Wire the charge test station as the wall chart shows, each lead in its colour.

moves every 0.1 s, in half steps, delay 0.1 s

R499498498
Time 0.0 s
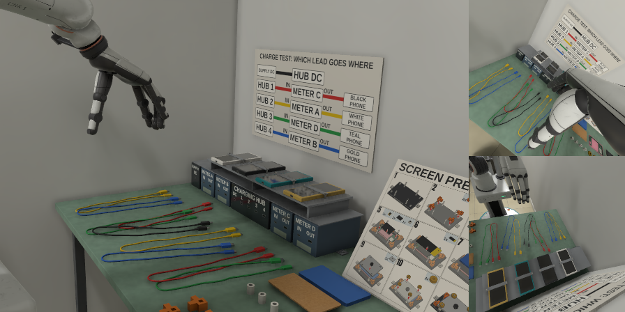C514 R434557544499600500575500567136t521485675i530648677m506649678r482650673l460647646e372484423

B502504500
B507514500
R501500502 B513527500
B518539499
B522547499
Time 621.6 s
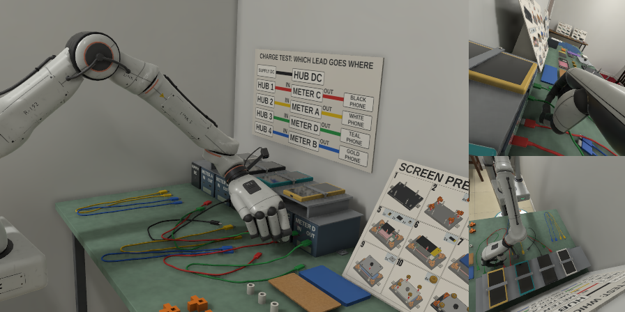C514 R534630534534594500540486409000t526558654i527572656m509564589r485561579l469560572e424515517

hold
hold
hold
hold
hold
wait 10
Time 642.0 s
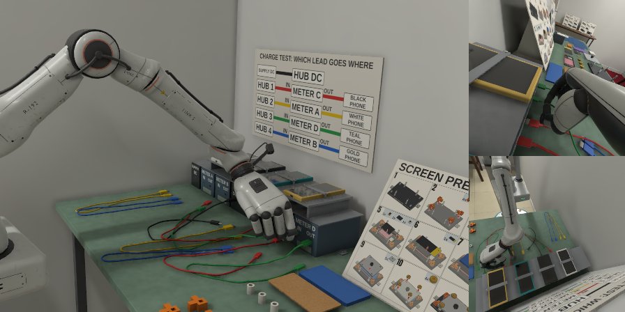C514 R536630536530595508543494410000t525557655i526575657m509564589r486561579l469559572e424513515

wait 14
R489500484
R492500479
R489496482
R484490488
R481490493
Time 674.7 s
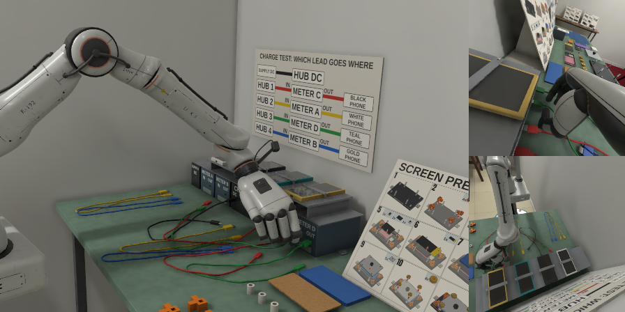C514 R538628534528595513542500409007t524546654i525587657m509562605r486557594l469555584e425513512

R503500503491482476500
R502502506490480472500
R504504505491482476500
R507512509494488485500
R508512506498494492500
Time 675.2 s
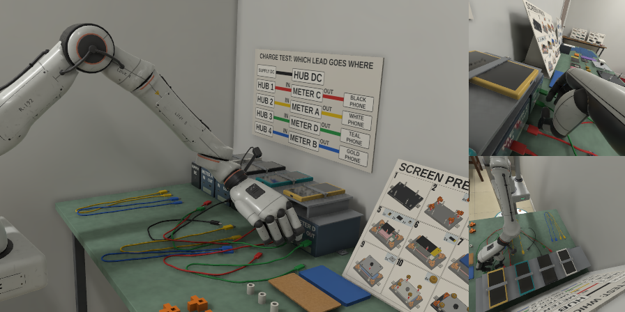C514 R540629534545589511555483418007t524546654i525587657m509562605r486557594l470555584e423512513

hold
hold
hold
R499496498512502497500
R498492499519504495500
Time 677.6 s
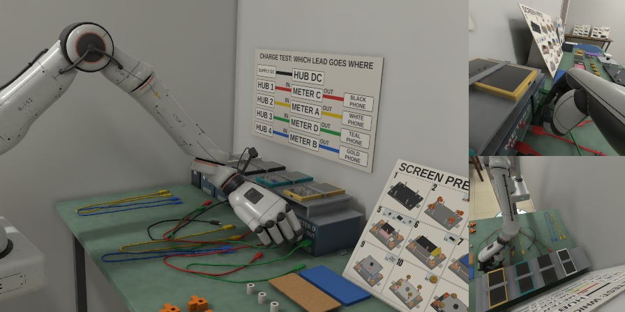C514 R541629536549585519553488416000t524552656i526579658m509562605r486557594l470555584e422510512

Rt502516491i503485490r500500496l501501496
Rm500500495r500500496l501501496
Rt502518491i503484490m500500496r500500496l501501496
Rt502516492i503485491m500500496r500500496
Rt501511495i502489495m500500496r500501496l500501497
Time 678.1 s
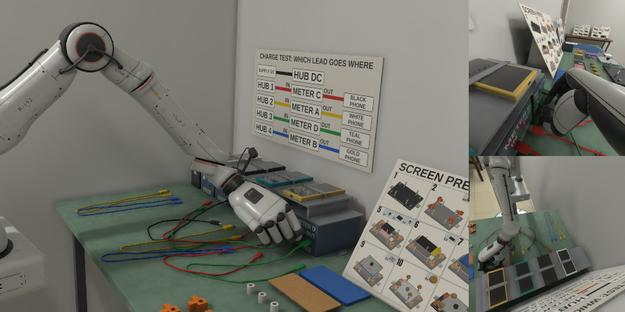C514 R541629536549585519553488416000t524552655i526579657m509562598r486557587l470557578e422510512

Rt501509496i502492496m500500496r500501496l500501497
Rm500500496r500501496l500501497
Rm500500496r500501496l500501497
Rm500501496
R500496500498498507500t501510495i501490494r499502498l500501498
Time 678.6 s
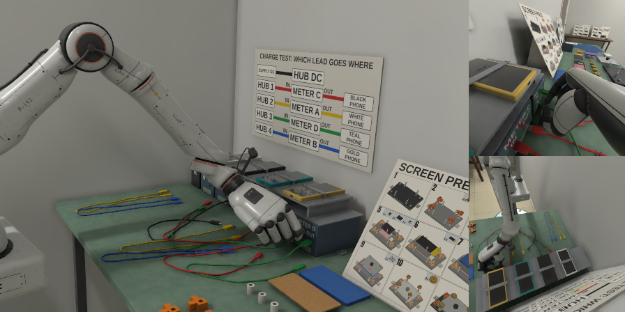C514 R541629536549585519553488416000t525552655i526579658m510562591r486558581l469558573e422510512

R502492499494496514500t501512494i502489493m500501498
R502492499494496516500t501513494i502488493r499502499
R502492499494496516500t502514493i503487492r500502499
R502494499497498511500t502516492i503485491
Rt502518491i503484491
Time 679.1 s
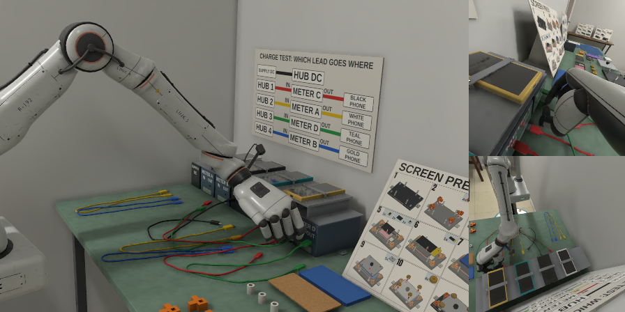C514 R541628535537592516557492418000t524552655i527579657m510564589r486561579l469559572e423510511

hold
Ri503484490
R499498498500498500500
R503494497496498509500
R505492496495498518500
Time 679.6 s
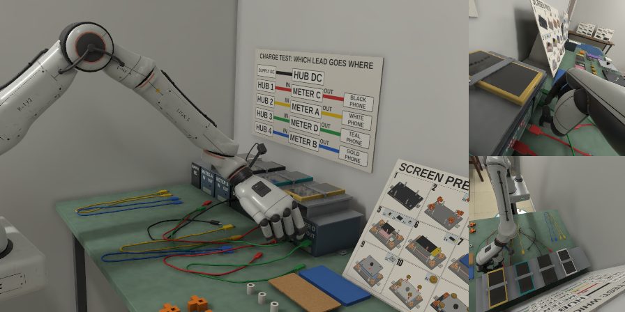C514 R541628535536592516558492419000t524552655i526579657m510564589r486561579l469559572e423510511

R506492498494496522500t503516491i503485491
R504492499494494522500t503518490i503484490
R502494499497496513500
hold
hold
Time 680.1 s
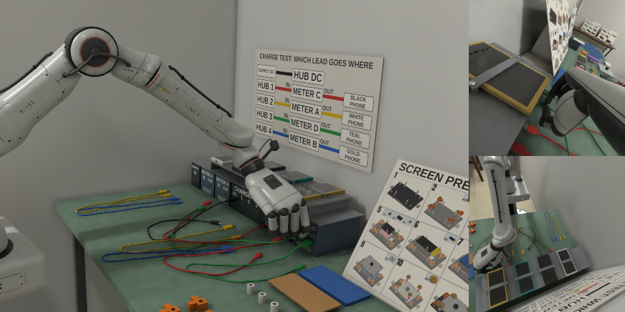C514 R541627535520597513561498421000t523552655i526579657m510564589r486561579l469559572e425512510

R501498502i504483490
R504498505t504520489i504482489
R506496507
R506496507
R506496507
hold
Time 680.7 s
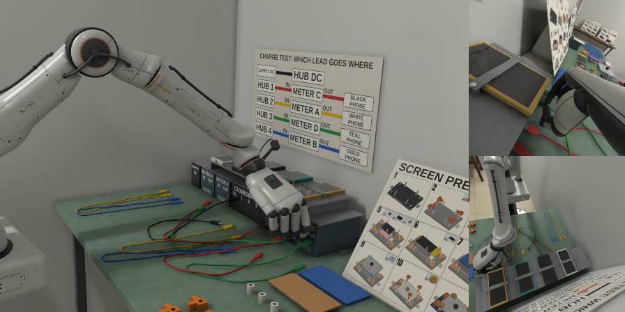C514 R541627536520597513561498420000t522552655i526579657m510564589r486561579l469559572e425513511

hold
R506496507
R509496510
R511496511
R511496511
hold
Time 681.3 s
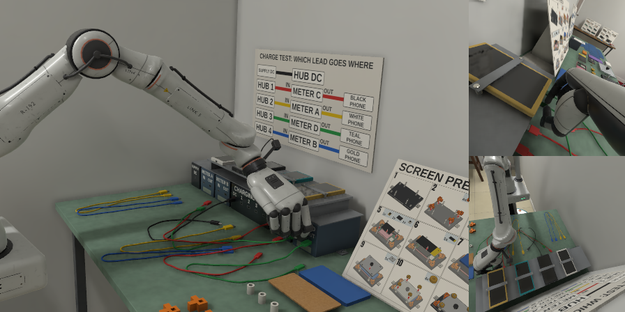C514 R542627536520597513561498420000t521552655i526579658m510564589r486561579l469559572e426514511

hold
hold
hold
hold
hold
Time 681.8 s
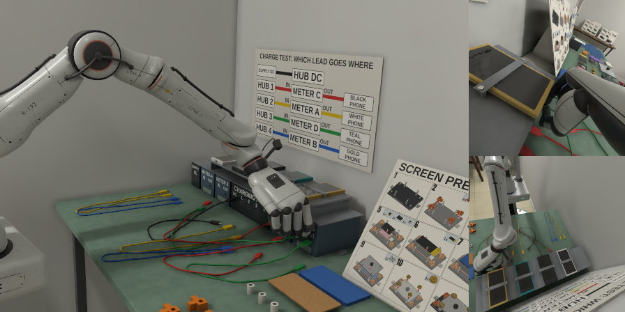C514 R543627537520597513561498420000t524552656i526579657m510564589r486561579l469559572e426514511

hold
hold
R499498496t503518490i503485491
R496500493t501508497i501493497
R495500491t500499500i500501500
R495500491500502500500
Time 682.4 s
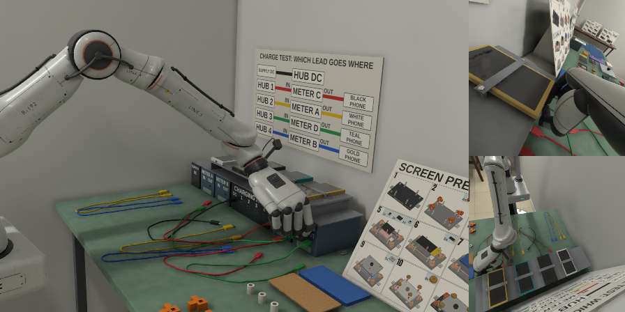C514 R543627537520597513561498421000t525551656i526579657m510564589r486561579l469559572e426514511

R487502489503512497500t499498500i500503500
R478504488505524495500t499498499i499504500
R473504487506528492500t499495500i499505500m500500501r500500501l500500501
R476506488507526494500t500496499i500505499m500499508r500499502l500499502
R483504492503516497500t500499499i500503499m500497510r500497509l501497507
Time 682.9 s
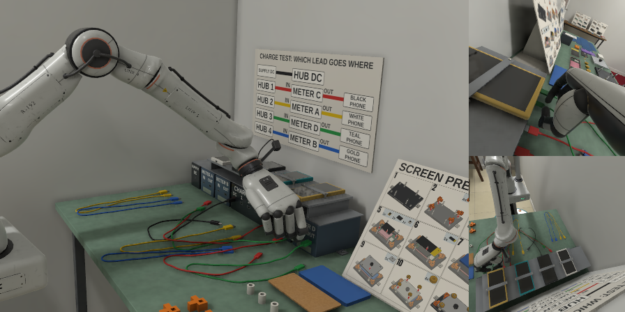C514 R540627534526596513549499413004t524548655i525583657m510564589r486561579l469559572e425513512

Rm499498511r500498506l502496507
Rt500502500m499500508r500496506l501498508
R499498498500500500500m500500503r500498505
Rt500501500m500501503l500501504
Rm500501503r500500503l501500503
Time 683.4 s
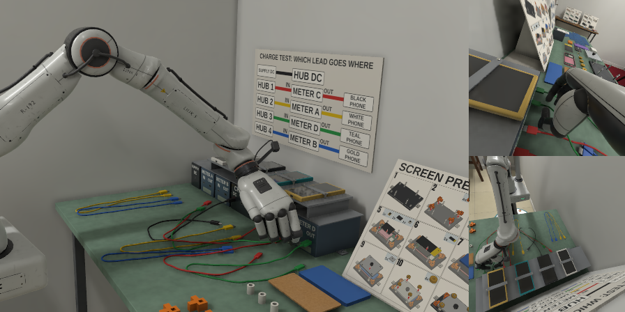C514 R538628533528595513542500409005t524547655i525586656m509561602r486556590l469556582e424513512

R497496497r500501502
R487484491r500501502
R475472486
R458468483
R441474481501498502500
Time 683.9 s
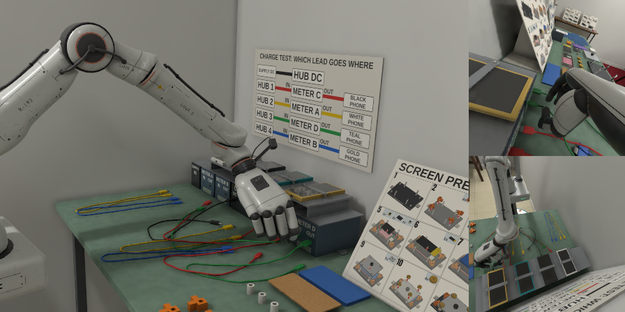C514 R534624531528595513542500409005t524548655i525586656m509562605r486557593l470555585e420507510

R426476479501496502500
R419476477500496500500
R421478477500496500500
R428480481501496502500
R439484484
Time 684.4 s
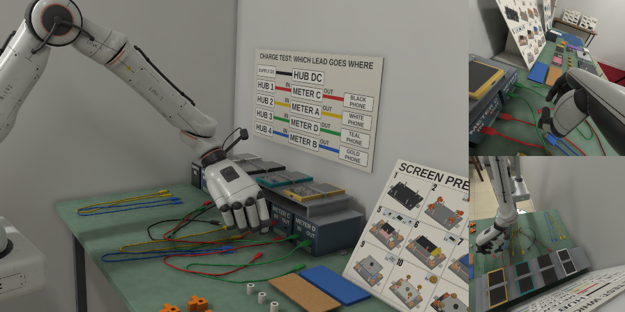C514 R514618525529595514545500411005t524548655i525586656m509562605r486557593l470555585e404494503

R450486485
R471492492499498502500
hold
hold
R499500498
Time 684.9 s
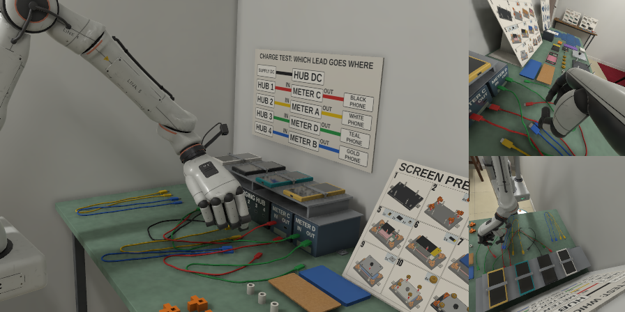C514 R506616523528595515547500412005t524548655i525586656m509562605r486557593l470555585e399491500

hold
hold
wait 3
R470516498500504500500t500502500i500498500
R443534497502508499500t500502499i500498499l500500499
R433540498502508499500t501506497i501494497m500500497r500501497l500501497
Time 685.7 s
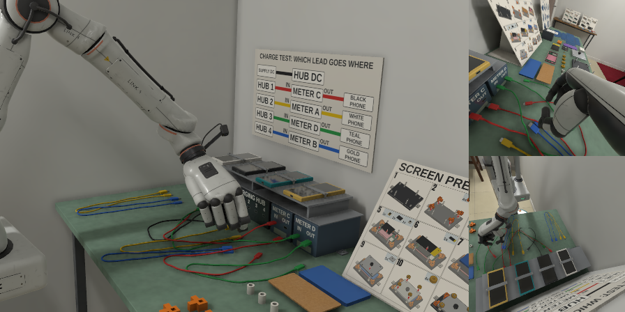C514 R503617523527595514546500411005t524548655i525586657m509562605r486557593l470555585e398491500

R435538497500508500500t500501499i500498499m500499500r499500500l500500499
R441534496500508500500t500504499i500496499m500500498r500500498l500500498
R453530496500506500500t499498502i499501502m500500502r500500502l500499502
R472516497501504502500t500501500i500498500m500501500r500500501l501500500
Rt500497501i500502501m500500502r500500502l501500502
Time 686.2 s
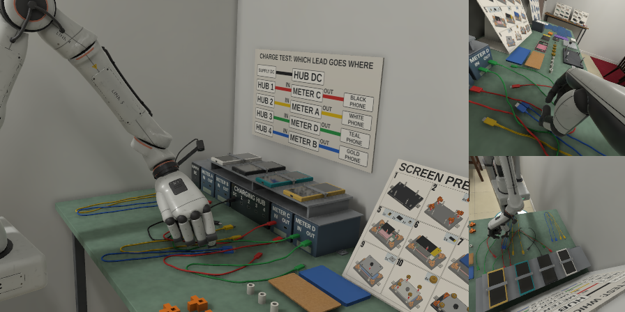C514 R486628522529595512539500408000t524552654i526582656m509561604r486557592l470555584e396491503

Rt500498501
Rl500500501
R499500498
hold
hold
hold
